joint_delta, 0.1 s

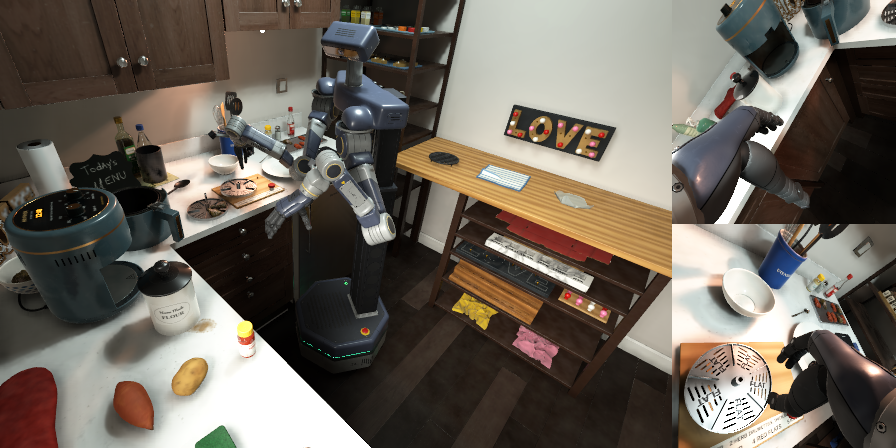R joints -49 52 51 89 -86 -111 66, 454 -218 147, -4 -1 -100, -15 -99 2, 43, tips 15 17 125, 24 76 126, 6 75 125, -10 40 66, -21 39 59. L joints 97 47 -46 121 65 -105 -6, 332 414 210, 0 0 -100, -100 0 0, 96, tips 15 12 123, 21 -106 124, 4 -106 125, -13 -107 122, -28 -104 102. Torso joints 680. Base. Camera 439 1274 818, -23 -79 -56, -97 25 5

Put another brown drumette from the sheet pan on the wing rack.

R489542620556410559481501t500499500i500500500m500500500r500500500l500500500 L500500500500500500501500 B500500500
